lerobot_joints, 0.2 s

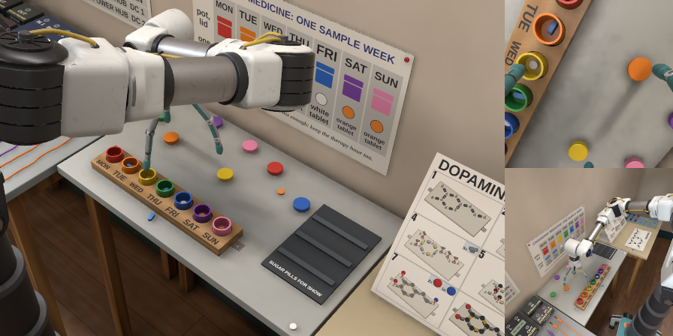R joints 72 29 -102 106 68 -75 91, 503 -45 866, 0 0 -100, 99 -17 0, 175, tips 0 -97 200, 84 48 199, -83 48 199. Torso joints 489. Base. Camera -352 -718 1805, 64 36 -68, 51 -86 2
{"j1.pos": 72.1, "j2.pos": 29.1, "j3.pos": -102.3, "j4.pos": 105.6, "j5.pos": 68.4, "j6.pos": -74.9, "j7.pos": 90.9, "grip.pos": 100, "thumb_x.pos": 0.0, "thumb_y.pos": -96.5, "thumb_z.pos": 199.8, "index_x.pos": 83.7, "index_y.pos": 48.1, "index_z.pos": 199.4, "middle_x.pos": -83.5, "middle_y.pos": 48.0, "middle_z.pos": 199.4, "t1.pos": 489.0, "forward.pos": 0.0, "left.pos": 0.0, "turn_left.pos": 0.0}

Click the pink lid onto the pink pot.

{"j1.pos": 71.9, "j2.pos": 21.8, "j3.pos": -102.1, "j4.pos": 100.2, "j5.pos": 69.2, "j6.pos": -75.3, "j7.pos": 92.7, "grip.pos": 100, "thumb_x.pos": 0.0, "thumb_y.pos": -96.3, "thumb_z.pos": 199.3, "index_x.pos": 82.8, "index_y.pos": 47.6, "index_z.pos": 199.5, "middle_x.pos": -82.6, "middle_y.pos": 47.4, "middle_z.pos": 199.4, "t1.pos": 488.3, "forward.pos": 0.0, "left.pos": -0.1, "turn_left.pos": 0.0}
